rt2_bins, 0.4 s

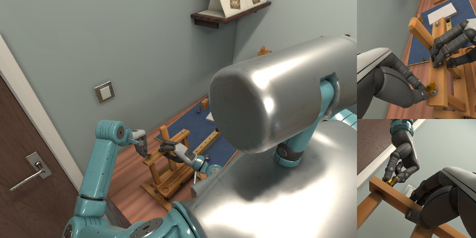R 463 48 1053, 79 49 -36, 33 15 93, 8, tips 15 37 123, 23 59 125, 6 59 125. L 472 122 1083, -14 -8 -99, -76 65 6, 0, tips 16 -38 124, 17 -51 125, 6 -45 63. Base. Camera -80 253 1696, 68 -36 -64, -50 -86 -6

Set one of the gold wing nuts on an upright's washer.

0 128 128 128 128 128 128 255 128 128 128 128 128 128 128 127 128 127 128 122 128 128 128 255 128 128 128 128 128 128 128 128 128 128 128 128
